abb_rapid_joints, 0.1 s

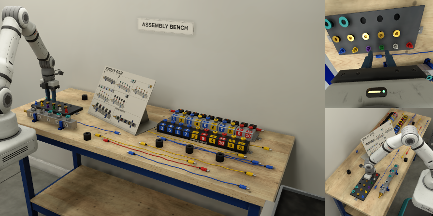R joints -22 35 108 0 38 23, 533 190 77, -1 -1 -100, -2 -100 1, 35. Torso joints 547. Base. Camera -716 -1198 741, 82 43 -38, 47 -88 1
MoveAbsJ [-21.9,34.9,108.1,-0.1,37.6,22.9], vmax, fine, tool0;
g_MoveTo 35.2;
Set_torso [547.0];
Set_base [0.0,0.0,0.0];

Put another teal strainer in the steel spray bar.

MoveAbsJ [-24.0,40.7,97.9,0.1,41.8,24.8], vmax, fine, tool0;
